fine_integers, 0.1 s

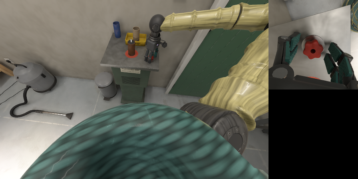R 586 -362 902, 1 0 -100, -48 88 -1, 70. Base. Head -23 60. Camera 111 -27 1411, 46 -19 -87, -39 -92 0
58596,-36248,90230,-7762,30386,-70,6976,0,0,0,-4007,10500

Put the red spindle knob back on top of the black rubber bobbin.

58640,-36208,90290,-7764,30383,-73,2973,2,0,1,-4008,10483
